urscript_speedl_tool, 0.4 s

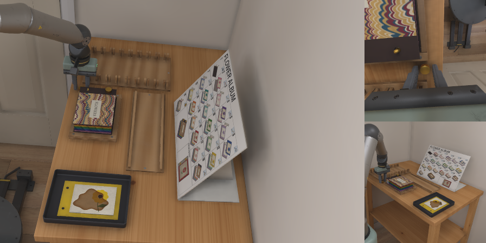R -225 1086 1163, 0 100 0, -100 0 -3, 31. Camera 1093, 10 72 69, 99 -13 0

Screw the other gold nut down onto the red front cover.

speedl(in_tool([0.000, -0.001, 0.003, 0.00, 0.00, 0.00]), a=5)
rq_move(255)
